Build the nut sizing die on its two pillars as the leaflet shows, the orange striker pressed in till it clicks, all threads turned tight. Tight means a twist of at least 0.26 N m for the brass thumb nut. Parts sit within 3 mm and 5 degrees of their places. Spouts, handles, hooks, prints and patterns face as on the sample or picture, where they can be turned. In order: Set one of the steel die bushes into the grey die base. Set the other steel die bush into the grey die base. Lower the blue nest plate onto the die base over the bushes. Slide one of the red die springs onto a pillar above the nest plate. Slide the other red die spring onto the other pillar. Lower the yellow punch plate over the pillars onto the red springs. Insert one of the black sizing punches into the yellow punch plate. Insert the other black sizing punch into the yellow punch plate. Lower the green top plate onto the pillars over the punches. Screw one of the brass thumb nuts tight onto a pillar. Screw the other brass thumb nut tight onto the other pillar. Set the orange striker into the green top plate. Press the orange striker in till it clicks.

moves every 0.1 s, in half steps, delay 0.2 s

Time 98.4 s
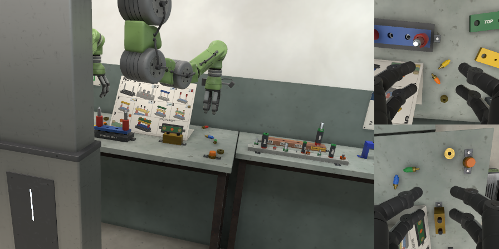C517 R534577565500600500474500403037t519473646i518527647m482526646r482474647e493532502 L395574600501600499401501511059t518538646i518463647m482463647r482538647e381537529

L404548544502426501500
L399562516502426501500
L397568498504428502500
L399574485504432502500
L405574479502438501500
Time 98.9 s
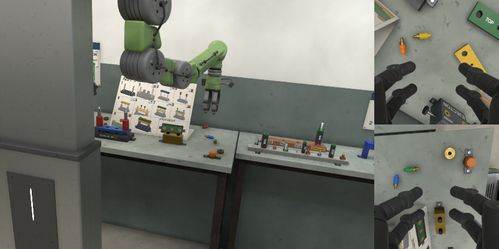C517 R534577566500600500474500403037t519473646i518527647m482526646r482474647e493532502 L374584617501600499413500450059t518538646i518463647m482463647r482538647e374539542

L412576478502444501500
L422574481502454501500
L446562487502472501500
L469546490502486501500
L488524493
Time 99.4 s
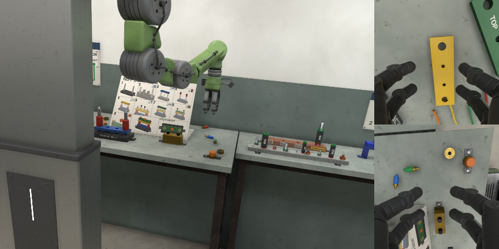C517 R534577565500600500474500403037t519473646i518527647m482526646r482474647e493532502 L350604613500600499451500413059t518538646i518463647m482463647r482538647e364546537

L497506496
hold
hold
hold
hold
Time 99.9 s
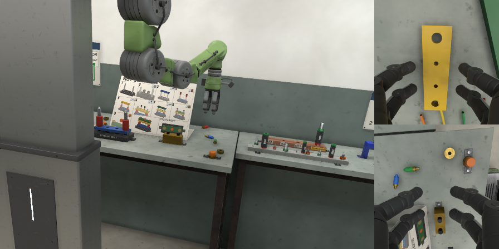C517 R534577565500600500474500403037t519473646i518527647m482526646r482474647e493532502 L345610612500600500456500410059t518538646i518463647m482463647r482538647e363548536

hold
L502498496
Le502474505
hold
L501498498
Le501474507
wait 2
